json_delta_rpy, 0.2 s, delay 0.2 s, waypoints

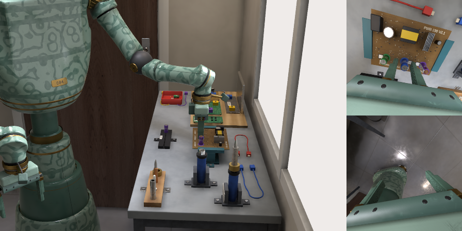R 318 -261 798, 0 0 -100, 0 -100 0, 110. L 488 352 890, 0 0 -100, 66 -75 0, 34. Base. Camera 1349 -665 1501, -65 66 -38, 71 70 0

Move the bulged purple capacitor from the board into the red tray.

{"right": {"position": {"x": 0.0, "y": 0.1, "z": -0.2}}, "left": {"position": {"x": 0.5, "y": -1.5, "z": 18.5}, "rotation": {"roll": -0.1, "pitch": 0.2, "yaw": 0.0}}, "base": {"forward": 0.0, "left": -0.1, "turn_left": 0.0}}
